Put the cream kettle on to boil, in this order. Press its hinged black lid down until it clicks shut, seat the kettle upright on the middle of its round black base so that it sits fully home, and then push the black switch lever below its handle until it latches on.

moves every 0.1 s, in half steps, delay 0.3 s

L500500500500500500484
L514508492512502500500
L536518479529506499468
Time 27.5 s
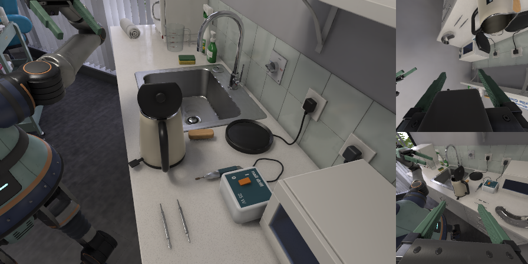C541 R431553293541552575576525440080e376581222 L438549385567545441560514579080e410576464

L561528464543510498500
L579536454549514499500e474414482
L587540449548516501479e476396467
L589540449550518502500e492384451
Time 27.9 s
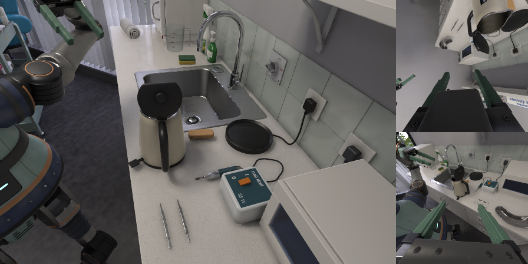C541 R431553293541552574576525440080e376581222 L443552382566553446563502578058e408573464

L588542450552522503477
L591548450552526506500
L591558454553528509477
L578568472551528512500e584446422
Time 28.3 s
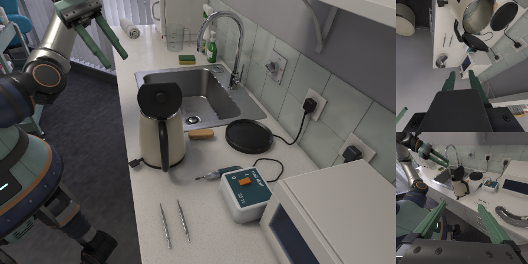C541 R431553293541552574576525440080e376581222 L461561372559572462572476566028e404551457

L560572489548528513500e592482444
L542566504541528513500e578500460
L526554511532522512500e550500472
L511530509517512506500
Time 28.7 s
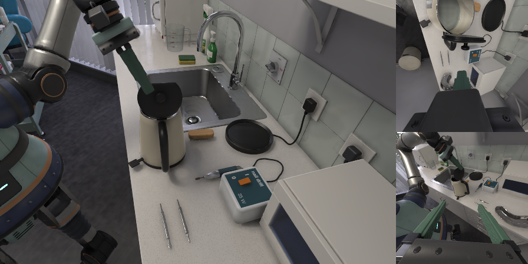C541 R431553292541552574576525440080e376581222 L478574364546587483585462537000e418532439

L501508503506504501500
hold
hold
L497498524
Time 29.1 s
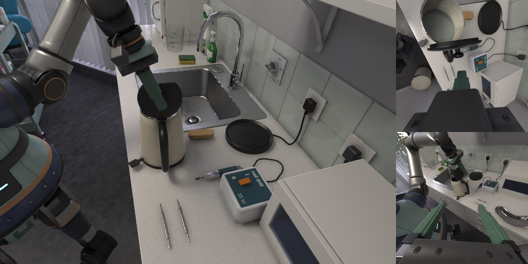C541 R431553293541552575576525440080e376581222 L483584366539592495591462517000e429531433

L494496552
L490496575
L489500584
L486506585
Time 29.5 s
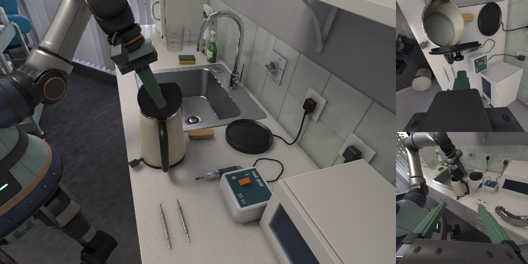C541 R431553292541552575576525440080e376581222 L482583369539592496591463517000e429532434

L484512584500498500500
L484524577
L488536563e503592542
L493542543e501570526
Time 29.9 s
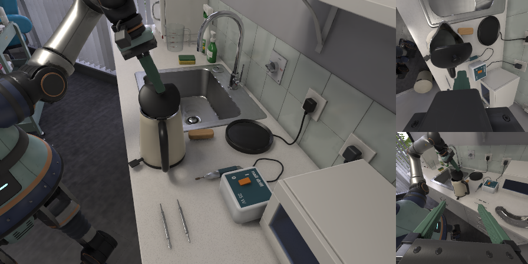C541 R431553293541552575576525440080e376581221 L480583384539592495591463517000e425545448

L496544523e492542516
L498540511e487518511
L502534504e490506505
L506530501
